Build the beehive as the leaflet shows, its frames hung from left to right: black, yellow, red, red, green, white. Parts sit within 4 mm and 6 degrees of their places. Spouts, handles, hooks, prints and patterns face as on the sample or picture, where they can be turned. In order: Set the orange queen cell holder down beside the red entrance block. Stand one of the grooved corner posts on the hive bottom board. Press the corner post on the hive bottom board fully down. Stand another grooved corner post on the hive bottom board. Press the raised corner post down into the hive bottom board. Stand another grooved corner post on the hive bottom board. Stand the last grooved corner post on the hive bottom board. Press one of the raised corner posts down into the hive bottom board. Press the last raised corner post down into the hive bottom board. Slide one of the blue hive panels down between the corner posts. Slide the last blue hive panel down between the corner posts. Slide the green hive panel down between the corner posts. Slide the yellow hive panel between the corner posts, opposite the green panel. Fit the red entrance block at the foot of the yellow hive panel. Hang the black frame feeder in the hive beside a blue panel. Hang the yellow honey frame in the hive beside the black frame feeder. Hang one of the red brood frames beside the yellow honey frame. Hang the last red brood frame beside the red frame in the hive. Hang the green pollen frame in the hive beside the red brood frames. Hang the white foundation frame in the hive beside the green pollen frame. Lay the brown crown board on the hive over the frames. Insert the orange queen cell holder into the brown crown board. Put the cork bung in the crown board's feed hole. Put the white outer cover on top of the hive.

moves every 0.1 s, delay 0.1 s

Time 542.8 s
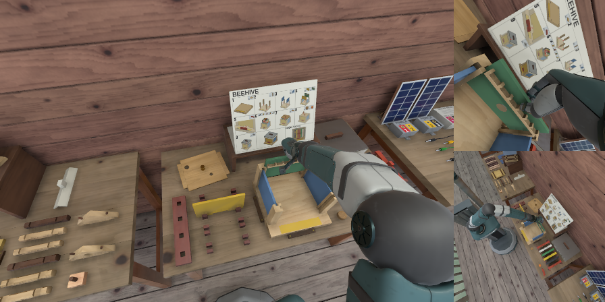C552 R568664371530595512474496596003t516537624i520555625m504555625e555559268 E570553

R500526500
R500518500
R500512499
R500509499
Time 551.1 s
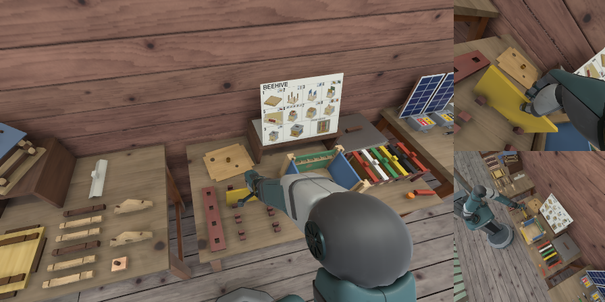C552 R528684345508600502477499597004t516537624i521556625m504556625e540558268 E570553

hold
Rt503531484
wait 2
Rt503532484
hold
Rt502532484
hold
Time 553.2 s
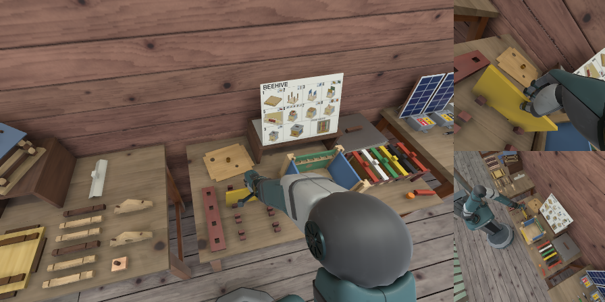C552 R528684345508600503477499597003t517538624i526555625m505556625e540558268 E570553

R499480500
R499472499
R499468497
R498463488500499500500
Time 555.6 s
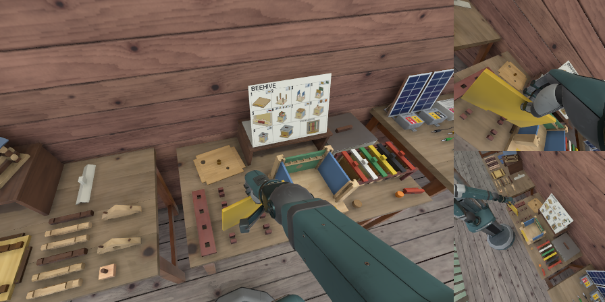C552 R524633313508600503470499596003t515538624i526554625m505558626e543530214 E570553

B561499472
B561498470
B557498472
B548499478
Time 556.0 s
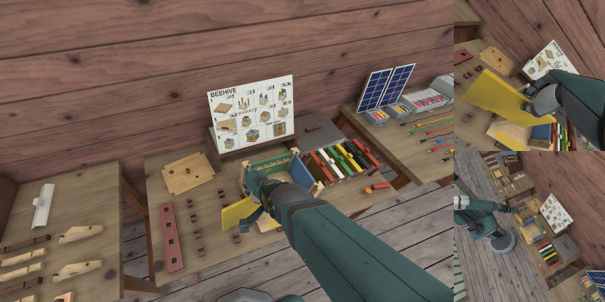C552 R523633313508600503470499595003t515538624i526554625m505558626e542530213 E570553

B536499485
B522500490
hold
hold
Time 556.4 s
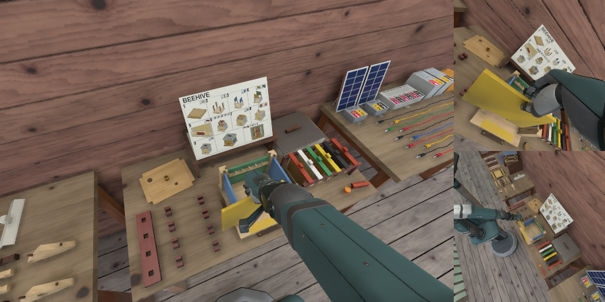C552 R523633313508600503470499595003t515538624i526554625m505558626e544530214 E570553

hold
hold
hold
hold
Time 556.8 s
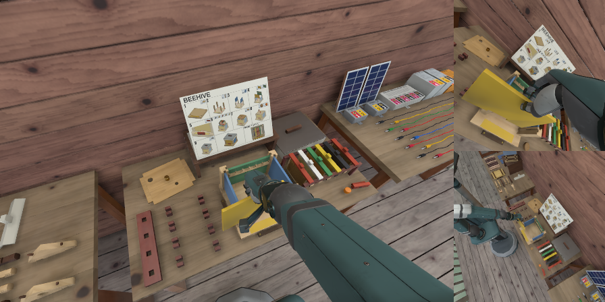C552 R523633313508600503470499595003t515538624i526554625m505558626e545530214 E570553

hold
R504493503501501500500
R511487508502502500500
R523489517503504499500
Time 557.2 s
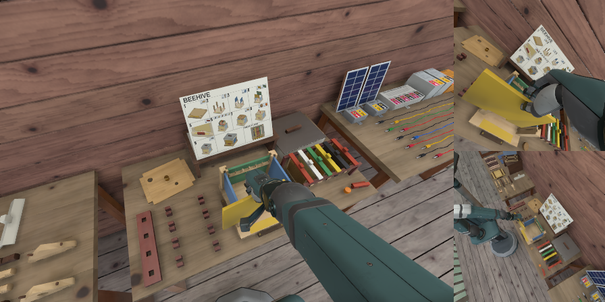C552 R524631314508600504471499596003t515538624i526554625m505558626e545529214 E570553

R534496526505506498500
R540503531506506497500
R538507529506505497500
R525513518504503498500
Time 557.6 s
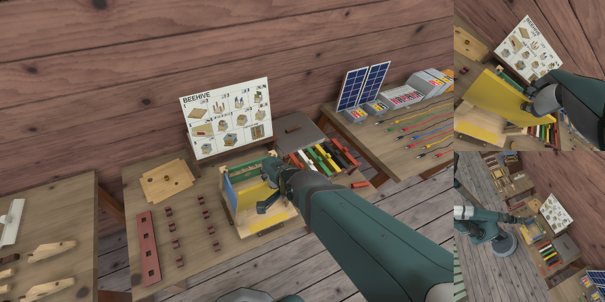C552 R537630325511599510478493597003t515538624i526554625m505558626e546530218 E570553

R511517507
R503513501
hold
R501501499500500500500
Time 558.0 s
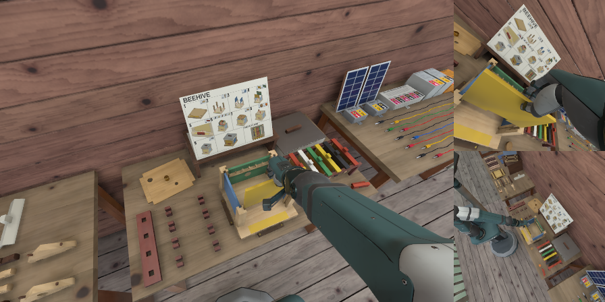C552 R542636329512599512480491598003t515538624i526554625m505558626e547532225 E570553

R501500499
hold
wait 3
R500501500
R501503499
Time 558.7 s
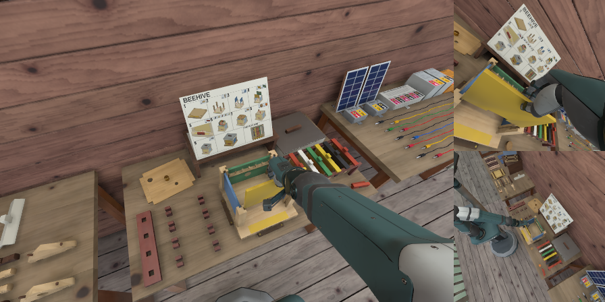C552 R542636329513599512480491598003t515538624i526554625m505558626e547532225 E570553

R501505499501500500500
R500505500
R500506500
R500507500
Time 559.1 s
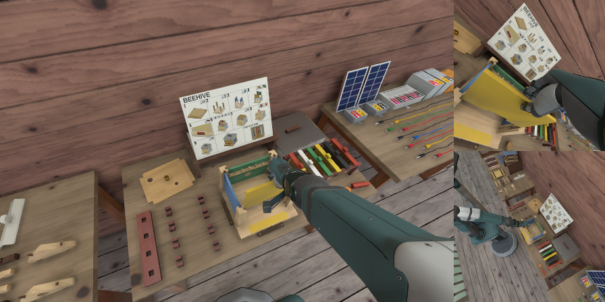C552 R542638328513598513480490598003t515538624i526554625m505558626e547532226 E570553

R500508500
R500508500
hold
hold
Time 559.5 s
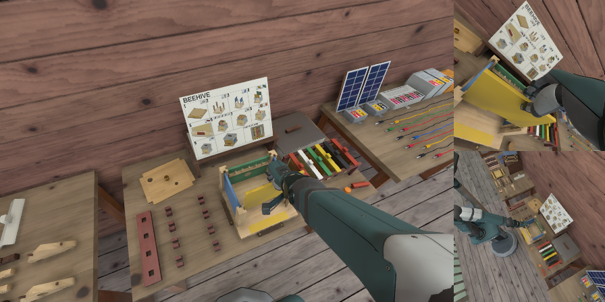C552 R542641329513598512480490598003t515538624i526554625m505558626e547533229 E570553

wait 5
R501500500
hold
hold
hold
R500507499
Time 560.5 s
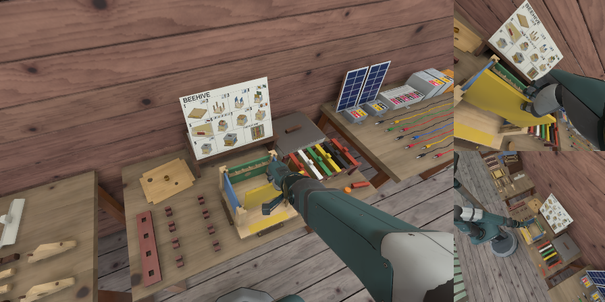C552 R542641329513598513480490598003t515538624i526554625m505558626e547533229 E570553

R501515499
R501520500
R501522500
R501527500500499499500
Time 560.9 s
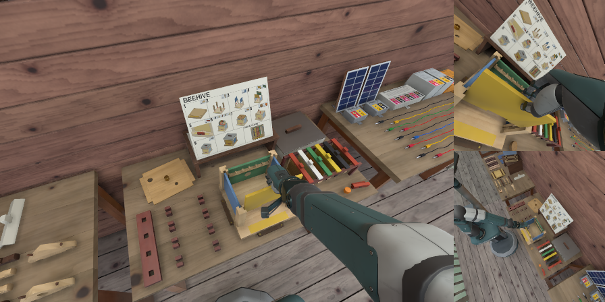C552 R543648329513598513480490598003t515538624i526554625m505558626e547534233 E570553

R501531500
R501533501
R501534500
R501534500
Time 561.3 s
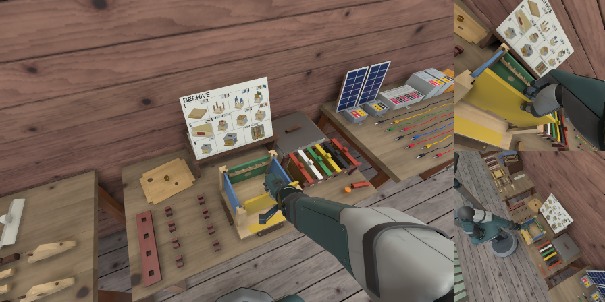C552 R543661329514598512480491597003t515538624i526554625m505558626e546538243 E570553

R501532500
R501525500
R500518500
R500512500
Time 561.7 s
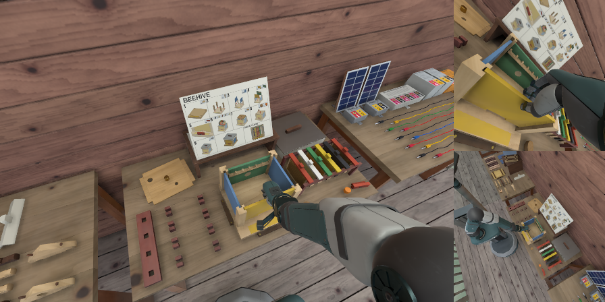C552 R543673329514598512480491597003t515538624i526554625m505558626e546545253 E570553

R500510500
R501505500
hold
hold
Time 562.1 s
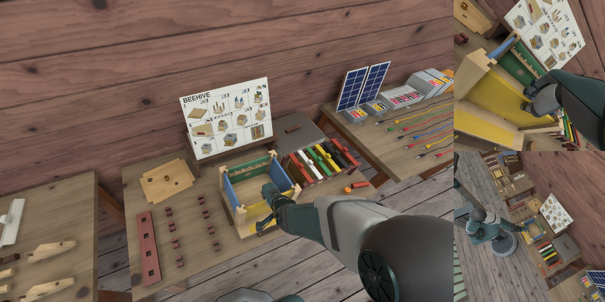C552 R543676329514598513480490597003t515538624i526554625m505558626e546547257 E570553

hold
Rt504516494i496491496m500493497
Rt501500500i500499500m500499500
Rt500498500i501502500m500502500
Rt500496500i501504500m500504500
Rt500490500i502511500m500510499
Rt501487500i498514500m499512499
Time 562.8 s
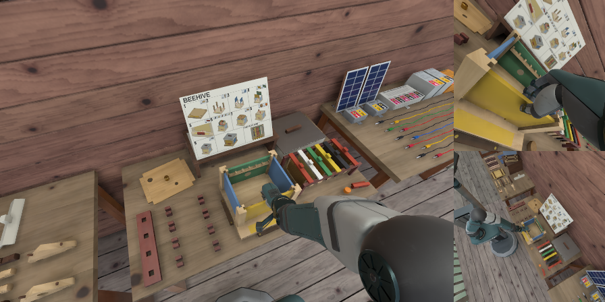C552 R543676329514598513480490597008t515535624i527556625m505561626e546547257 E570553

R500500500t500491500i496510501m499507500
Rt500496500m499502500
Ri496501500
hold
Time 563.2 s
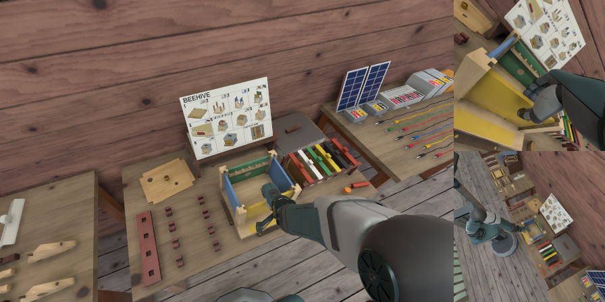C552 R543676329514598513480490597031t515524624i524569626m504570626e546547257 E570553

hold
hold
R500496500
R500488499
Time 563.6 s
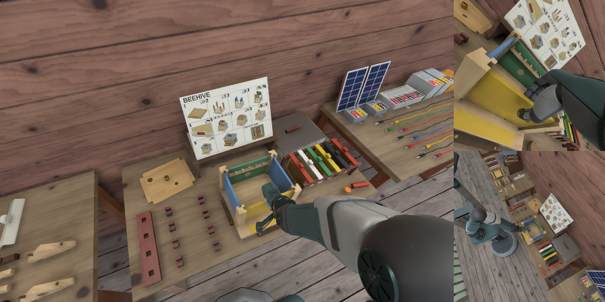C552 R543676329514598513480490597031t515524624i521569625m504570625e546547257 E570553

R500483499
R500482500
R500487500
hold
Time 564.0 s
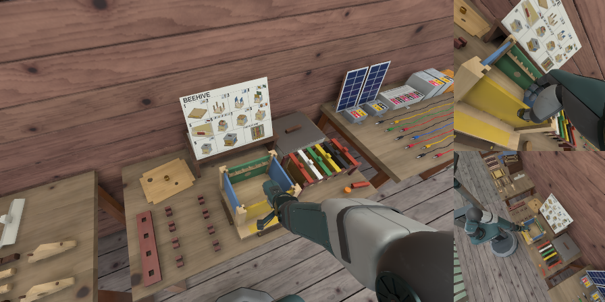C552 R543670329514598513480490597031t515524624i521569625m504570625e546544252 E570553

hold
R501499500
hold
Ri499502501m500499500
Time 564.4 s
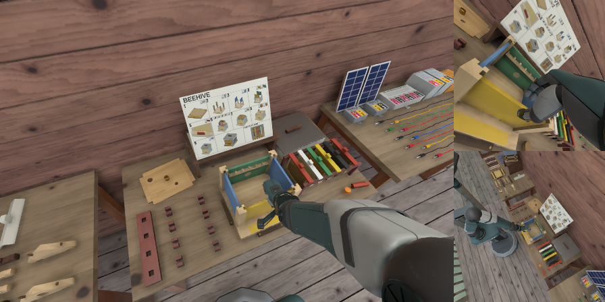C552 R543669329514598513480490597031t515524624i521569625m504570625e546543251 E570553

R500500500t500492501i499511502m500491494
Rt500479502i497524502m501481478
Rt500473501i495529499m502476460
R500500500t500472497i495525496m501484459
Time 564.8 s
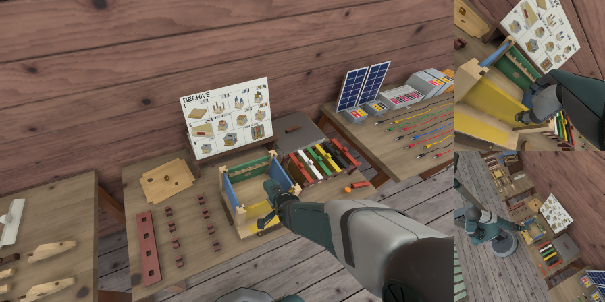C552 R543669329514598513480490597045t515510626i519587628m505554611e546543251 E570553

Ri498513496m501494476
Ri499506498m501498491
Rm500500495
hold
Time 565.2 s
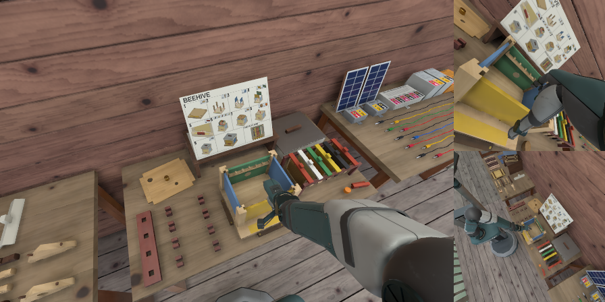C552 R543669329514598513480490597071t515489623i516606624m506543578e546543251 E570553

hold
R508500502500504502500t501503501i500496501m500500499
R518500505501508504500
R529501508502513505500
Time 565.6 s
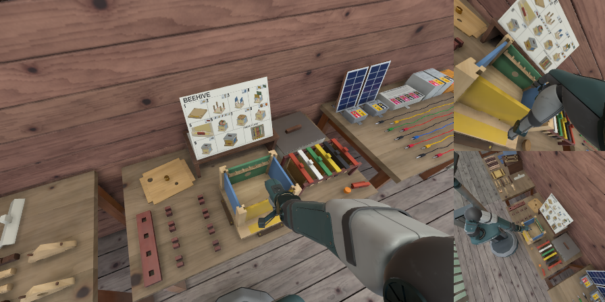C552 R545669330512598512484490598069t515489623i516603624m506544574e547543251 E570553

R537502509502516507500
R541502510502517508500
R543501511502517507500
R545502511503518507500
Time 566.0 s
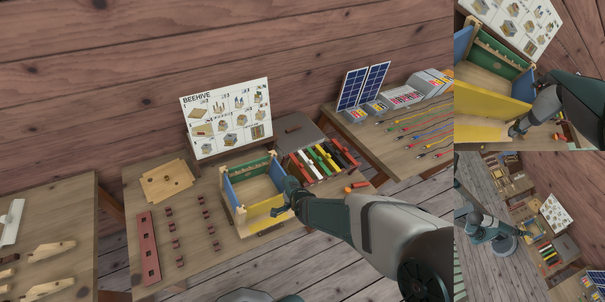C552 R559670334505599513507487599067t516491624i516602625m506543574e552545253 E570553

R546502511504518508500
R546502511504518508500
R547501511504518508500
R548501511504517508500
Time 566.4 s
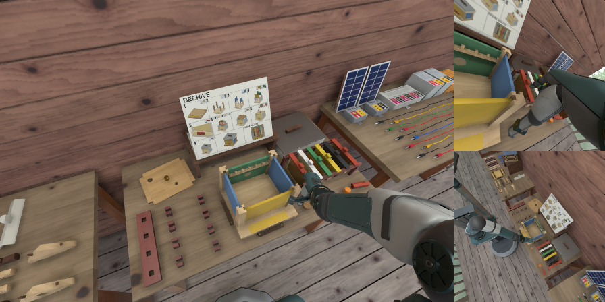C552 R577670339497598517534485593067t516491624i516602625m506543574e560548256 E570553

R549502511505517508500
R549502511505517508500
R550502511506517508500
R551502511506517508500
